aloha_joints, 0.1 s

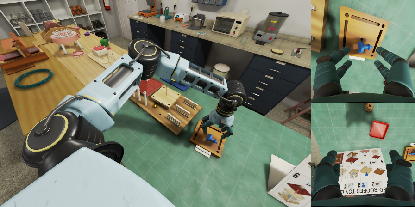R joints 150 80 -126 113 -72 108 123, 380 -370 319, 0 0 -100, 0 100 0, 112, tips 19 -66 131, 19 66 131, -19 66 131, -19 -66 131. L joints 99 22 -111 89 -80 67 -4, 494 47 112, 2 -9 -100, 39 -92 9, 56, tips 18 36 131, 19 -36 131, -19 -36 131, -19 36 131. Torso joints 759. Base. Camera 111 53 598, 49 46 -74, 68 -73 0
[1.734, 0.392, -1.943, 1.555, -1.389, 1.176, -0.065, 0.50, 0.018, 0.036, 0.131, 0.019, -0.036, 0.131, -0.019, -0.036, 0.131, -0.019, 0.036, 0.131, 2.615, 1.390, -2.198, 1.967, -1.256, 1.878, 2.141, 1.00, 0.019, -0.066, 0.131, 0.019, 0.066, 0.131, -0.019, 0.066, 0.131, -0.019, -0.066, 0.131, 0.759, 0.000, 0.000, 0.000]

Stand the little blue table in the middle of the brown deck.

[1.723, 0.455, -1.933, 1.603, -1.392, 1.106, 0.042, 0.50, 0.018, 0.036, 0.131, 0.019, -0.036, 0.131, -0.019, -0.036, 0.131, -0.019, 0.036, 0.131, 2.615, 1.390, -2.198, 1.968, -1.256, 1.878, 2.141, 1.00, 0.019, -0.066, 0.131, 0.019, 0.066, 0.131, -0.019, 0.066, 0.131, -0.019, -0.066, 0.131, 0.759, 0.000, 0.000, 0.000]
